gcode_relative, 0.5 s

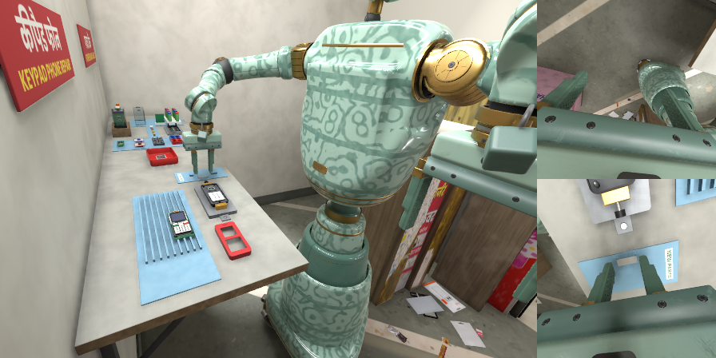R 427 -244 34, 1 0 -100, 100 -5 1, 38. L 341 426 198, 0 0 -100, 0 -100 0, 110. Base. Camera 650 499 373, -49 -76 -43, -86 51 8

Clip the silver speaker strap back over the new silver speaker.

T1 G91 G1 X-0.1 Y-2.2 Z-7.9 A0.0 B0.4 C0.0 S37.9
